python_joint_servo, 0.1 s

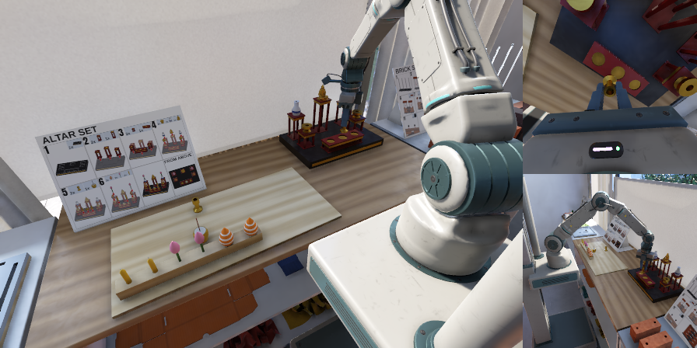R joints 22 44 0 88 0 48 -63, 594 -218 147, 0 0 -100, 65 -76 0, 21. Torso joints 518. Base. Camera -99 413 587, 74 -30 -60, -41 -91 -6
arm.servo_j([0.386, 0.768, -0.003, 1.534, 0.005, 0.839, -1.099])
arm.gripper.move(0.021)
torso.move(0.518)
base.move(0.000, 0.000, 0.000)

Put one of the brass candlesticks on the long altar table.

arm.servo_j([0.458, 0.835, 0.000, 1.395, 0.001, 0.909, -1.167])
arm.gripper.move(0.018)
